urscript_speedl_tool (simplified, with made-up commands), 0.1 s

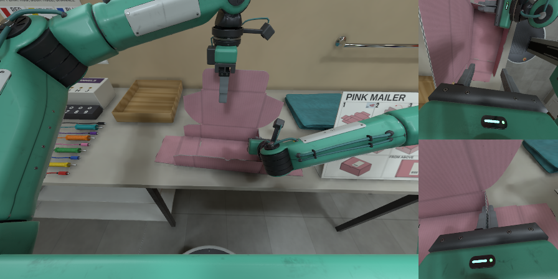R 198 453 421, 8 53 85, 100 0 -9, 2. L 40 230 399, 0 100 -7, -10 -7 -99, 62. Base. Head 0 47. Camera 510, 0 73 68, 100 0 0

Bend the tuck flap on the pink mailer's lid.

right: speedl(in_tool([0.000, 0.000, 0.000, 0.00, 0.00, 0.00]), a=5)
right: rq_move(255)
left: speedl(in_tool([0.062, -0.179, -0.157, -0.09, 0.00, 0.05]), a=5)
left: rq_move(91)
set_base([0.000, 0.000, 0.00])
set_head([0.00, 0.00])
